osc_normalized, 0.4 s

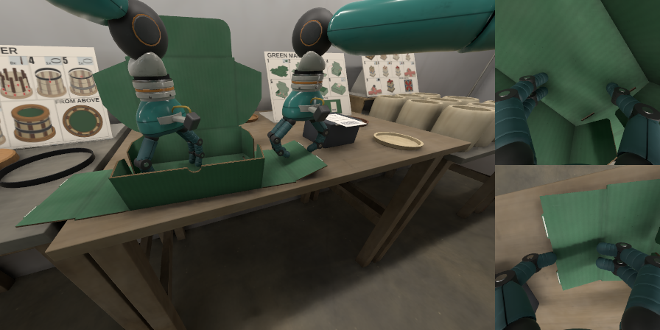R 514 -239 804, 0 -3 -100, 4 100 -3, 53, tips 0 -37 131, 12 32 131, -12 33 131. L 522 45 799, 1 0 -100, -70 71 -1, 87, tips 0 52 146, 12 -50 146, -12 -53 146. Base. Head -15 31. Camera 189 -24 993, 83 -22 -52, -26 -97 0

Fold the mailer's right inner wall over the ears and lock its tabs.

[0.000, 0.023, 0.048, -0.072, -0.002, 0.008, 0.42, 0.000, 0.022, -0.010, 0.000, 0.000, 0.000, 0.000, 0.000, 0.000, 0.000, 0.000, 0.000, 0.000, 0.000, 0.000, -0.14, 0.000, 0.000, 0.000, 0.000, 0.000, 0.000, 0.000, 0.022, 0.002, 0.000, 0.000, 0.000, 0.000, 0.000]
